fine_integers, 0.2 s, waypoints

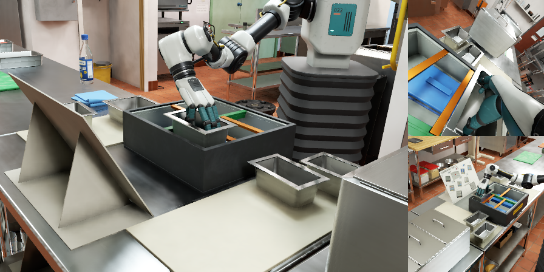R 527 -491 1029, -5 -3 -100, 75 66 -6, 96, tips 11 -7 124, 23 118 119, 4 91 125, -15 119 118, -19 34 62. Base. Camera 1555 -498 1395, -94 2 -35, 0 100 4
52688,-49116,102863,-12809,-28269,697,9590,1131,-654,12386,2345,11818,11857,426,9055,12520,-1458,11894,11767,-1864,3353,6222,0,0,0

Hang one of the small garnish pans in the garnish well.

52681,-49165,100443,-12806,-28357,696,9600,1521,-3382,11068,2435,12723,11239,428,9053,12524,-1856,13678,10581,-1839,3333,6233,-12,-9,-4
